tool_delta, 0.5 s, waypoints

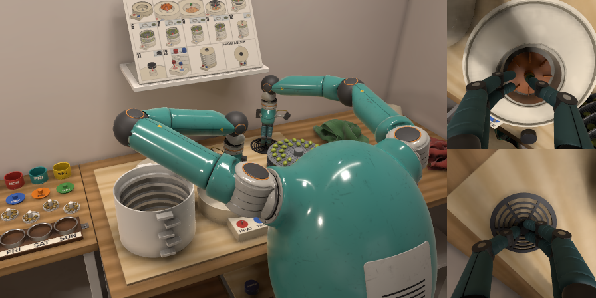R 178 844 1440, -1 100 -2, -13 -2 -99, 6, tips 0 -11 145, 12 12 146, -12 13 146. L 31 798 1062, -4 100 2, 38 0 92, 20, tips 0 20 146, 12 -18 146, -12 -18 146. Base. Camera 874, 1 52 85, 100 -1 0

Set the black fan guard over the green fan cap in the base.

R501500488500500500494t500505498i500496499m500495498 L504499486502500500497t500497499i500501500m500501500
